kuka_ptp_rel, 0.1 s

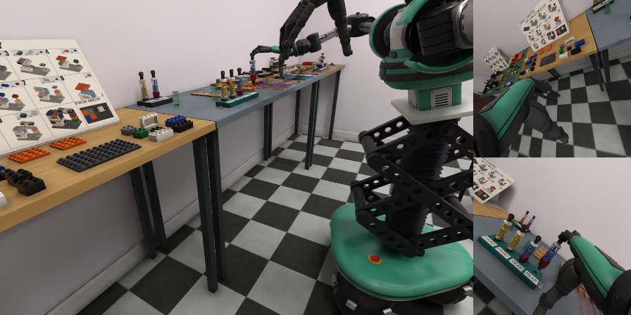R joints -48 111 57 133 16 -54 94, 579 -187 929, 57 7 -82, 82 3 57, 96, tips 16 -36 106, 21 130 107, 4 131 108, -12 131 104, -31 124 85. L joints 83 127 -43 130 105 -69 24, 362 432 1021, -1 0 -100, -98 -19 1, 96, tips 15 12 123, 21 -106 124, 4 -106 125, -13 -107 122, -28 -104 102. Torso joints 147. Base. Camera 352 995 1042, 28 -87 -41, -96 -29 -3

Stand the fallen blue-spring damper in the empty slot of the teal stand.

R: PTP_REL {A1 -0.16, A2 0.18, A3 -0.03, A4 -0.28, A5 -0.16, A6 0.14, A7 0.14}
